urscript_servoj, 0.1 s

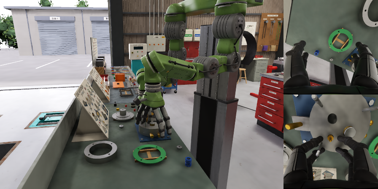R joints -25 -19 45 79 131 132 80, 407 -49 74, 1 0 -100, 25 97 0, 36, tips 18 -27 146, 18 25 146, -18 21 146, -18 -25 146. L joints 5 -6 80 31 132 132 -135, 538 239 184, 0 -1 -100, 15 -99 1, 126, tips 18 74 147, 18 -74 147, -18 -74 147, -18 74 147. Torso joints 839. Base. Camera 923 827 519, -48 -83 -28, -87 50 -1
servoj([-0.4311, -0.3292, 0.7860, 1.3782, 2.2875, 2.3113, 1.3998]) # right
rq_move(183) # right
set_thumb([0.018, -0.027, 0.146]) # right
set_index([0.018, 0.025, 0.146]) # right
set_middle([-0.018, 0.021, 0.146]) # right
set_ring([-0.018, -0.025, 0.146]) # right
servoj([0.0928, -0.1088, 1.3899, 0.5441, 2.3035, 2.3048, -2.3603]) # left
rq_move(0) # left
set_thumb([0.018, 0.074, 0.147]) # left
set_index([0.018, -0.074, 0.147]) # left
set_middle([-0.018, -0.074, 0.147]) # left
set_ring([-0.018, 0.074, 0.147]) # left
set_torso([0.839])
set_base([0.000, 0.000, 0.0000])

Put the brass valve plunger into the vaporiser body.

servoj([-0.4307, -0.3604, 0.8771, 1.3770, 2.2114, 2.4202, 1.3177]) # right
rq_move(178) # right
set_thumb([0.018, -0.028, 0.147]) # right
set_index([0.018, 0.025, 0.147]) # right
set_middle([-0.018, 0.023, 0.146]) # right
set_ring([-0.018, -0.025, 0.147]) # right
servoj([0.0930, -0.1098, 1.3906, 0.5447, 2.3036, 2.3049, -2.3605]) # left
